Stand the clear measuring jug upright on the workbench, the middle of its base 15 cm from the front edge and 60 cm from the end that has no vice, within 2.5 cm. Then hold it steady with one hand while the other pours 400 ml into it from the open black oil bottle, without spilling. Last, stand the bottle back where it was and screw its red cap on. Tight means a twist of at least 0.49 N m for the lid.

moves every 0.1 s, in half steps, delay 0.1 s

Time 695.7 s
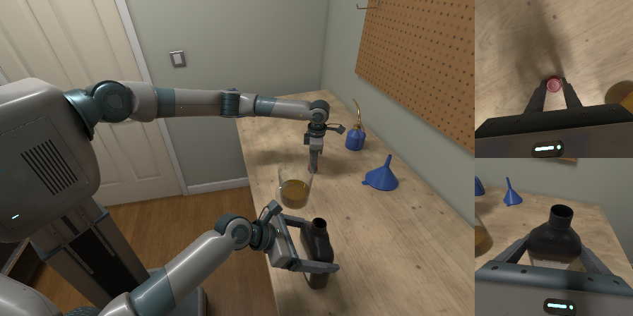C538 R543648341584553513515500401113e416617283 L562676449500600500478500402038e479601470

hold
hold
L496482498500494500500
L494462494500488500500
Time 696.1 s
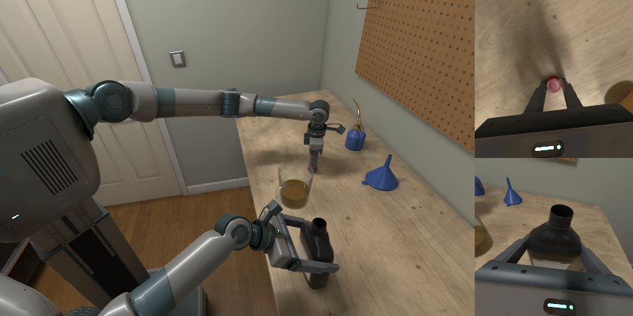C538 R543648341584553513515500401113e416617283 L562676449500600500479500402038e479601470

L495424490500476500500
L493394485500466500500
L491372479500458500500
L488368469500456500500e514466501
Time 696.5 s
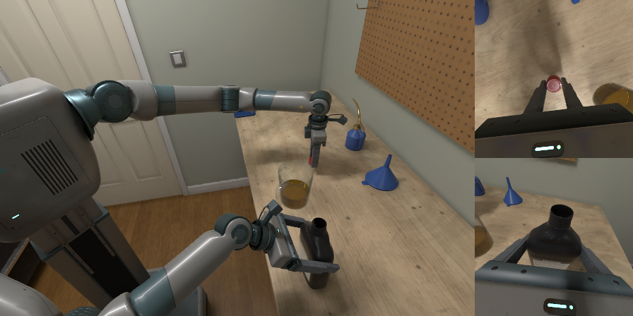C538 R543648341584553513515500401113e416617283 L562661446500600500496500400038e480595473

L487374455500454500500e519474491
L482386441500452500500e523466490
L479402424500452500500e527452490
L476414410500452500500e529448486
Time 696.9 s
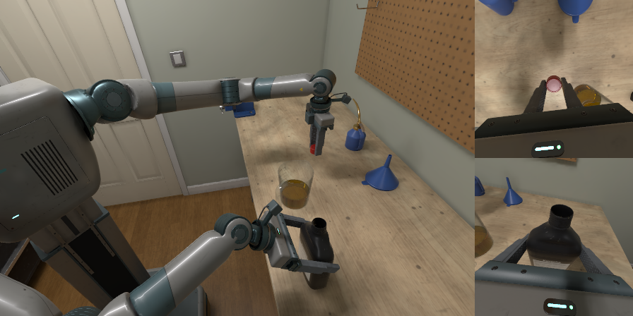C538 R543648341584553513515500401113e416617283 L560642437501600501523501403038e483588472

L473424398498452500500e532462476
L471430392498452500500e536468466
L472432388498452502500e537472460
L472434388498452502500e539474455
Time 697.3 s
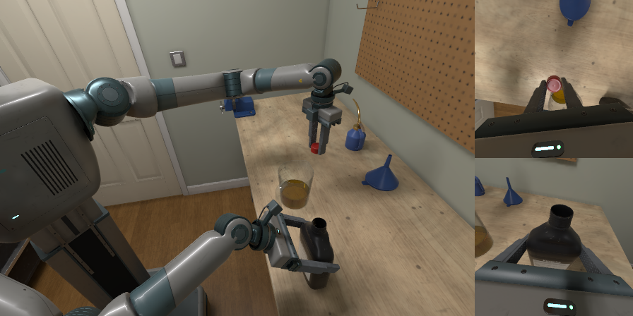C538 R543648341584553513515500401113e416617283 L555630420500600501549501413038e488581469

L472436384498452500500e542474449
L470442382498452500500e544478441
L468448378498452500500e544474437
L469456372498452500500e545472431
